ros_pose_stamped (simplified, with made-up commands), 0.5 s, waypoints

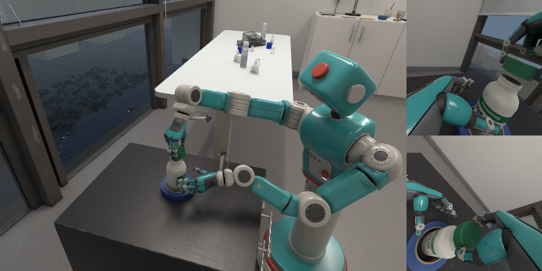R 537 -175 156, 0 0 -100, 81 58 0, 36, tips 10 7 82, 16 53 82, 4 54 82, -6 26 38, -14 27 34. L 525 -139 87, 39 -89 -25, -92 -40 0, 63, tips 10 8 81, 14 -69 82, 3 -70 83, -8 -70 80, -19 -69 68. Camera 784 378 591, -43 -73 -53, -87 49 4
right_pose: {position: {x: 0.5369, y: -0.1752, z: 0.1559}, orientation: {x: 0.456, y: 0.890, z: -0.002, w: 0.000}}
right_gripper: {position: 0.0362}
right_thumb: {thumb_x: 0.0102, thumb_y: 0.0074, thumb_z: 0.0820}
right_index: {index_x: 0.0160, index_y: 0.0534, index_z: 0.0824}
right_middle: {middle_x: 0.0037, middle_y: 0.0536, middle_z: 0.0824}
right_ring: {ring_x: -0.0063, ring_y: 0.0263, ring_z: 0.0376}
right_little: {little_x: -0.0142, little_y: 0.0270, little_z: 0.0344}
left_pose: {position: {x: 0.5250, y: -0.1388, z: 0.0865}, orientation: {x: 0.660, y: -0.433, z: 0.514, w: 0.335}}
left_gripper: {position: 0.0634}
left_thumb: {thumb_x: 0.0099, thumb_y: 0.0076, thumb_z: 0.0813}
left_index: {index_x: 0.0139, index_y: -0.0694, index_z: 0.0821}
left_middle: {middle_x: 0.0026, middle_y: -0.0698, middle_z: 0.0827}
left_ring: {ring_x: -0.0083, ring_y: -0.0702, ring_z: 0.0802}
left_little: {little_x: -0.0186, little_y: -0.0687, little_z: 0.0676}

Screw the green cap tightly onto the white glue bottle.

right_pose: {position: {x: 0.5460, y: -0.1806, z: 0.1574}, orientation: {x: 0.430, y: 0.903, z: -0.001, w: -0.001}}
right_gripper: {position: 0.0212}
right_thumb: {thumb_x: 0.0102, thumb_y: 0.0274, thumb_z: 0.0780}
right_index: {index_x: 0.0153, index_y: 0.0445, index_z: 0.0810}
right_middle: {middle_x: 0.0042, middle_y: 0.0430, middle_z: 0.0801}
right_ring: {ring_x: -0.0063, ring_y: 0.0273, ring_z: 0.0376}
right_little: {little_x: -0.0142, little_y: 0.0280, little_z: 0.0334}
left_pose: {position: {x: 0.5405, y: -0.1759, z: 0.0772}, orientation: {x: 0.659, y: -0.432, z: 0.515, w: 0.336}}
